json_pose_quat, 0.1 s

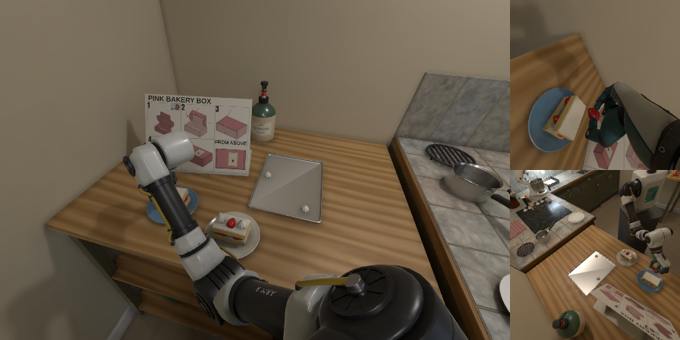R 614 -219 991, 27 -35 -90, 82 57 3, 9, tips 17 28 106, 18 60 108, 6 43 69, -10 40 62, -21 40 56. Base. Head -45 37. Camera 76 -64 1446, 54 -56 -63, -70 -71 3
{"arm": {"position": [0.614, -0.219, 0.991], "rotation": [0.207, 0.452, 0.863, -0.092], "gripper": 0.009, "thumb": [0.017, 0.028, 0.106], "index": [0.018, 0.060, 0.108], "middle": [0.006, 0.043, 0.069], "ring": [-0.010, 0.040, 0.062], "little": [-0.021, 0.040, 0.056]}, "base": [0.000, 0.000, 0.000], "head": [-0.778, 0.654]}

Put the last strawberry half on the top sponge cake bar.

{"arm": {"position": [0.619, -0.223, 0.979], "rotation": [0.209, 0.446, 0.866, -0.086], "gripper": 0.007, "thumb": [0.017, 0.029, 0.106], "index": [0.019, 0.058, 0.107], "middle": [0.006, 0.043, 0.070]}, "base": [0.000, 0.000, 0.001], "head": [-0.776, 0.654]}
